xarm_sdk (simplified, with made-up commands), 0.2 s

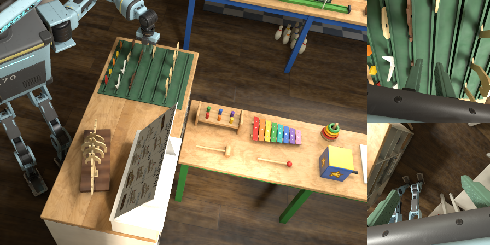R 433 -345 373, 0 0 -100, 0 -100 0, 110. L 168 646 154, -1 0 -100, 86 52 -1, 22. Base. Camera 1369 -210 1567, -41 42 -81, 61 79 9
right.set_servo_cartesian([433.3, -345.0, 373.4, -179.9, 0.0, -0.1])
right.set_gripper_position(850)
left.set_servo_cartesian([167.8, 645.7, 154.0, -179.4, -0.3, 121.1])
left.set_gripper_position(172)
base.move(0.0, 0.0, 0.0)

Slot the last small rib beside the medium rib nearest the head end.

right.set_servo_cartesian([433.5, -344.9, 373.6, -179.9, 0.0, -0.1])
left.set_servo_cartesian([136.3, 688.1, 147.0, -179.4, -0.3, 126.1])
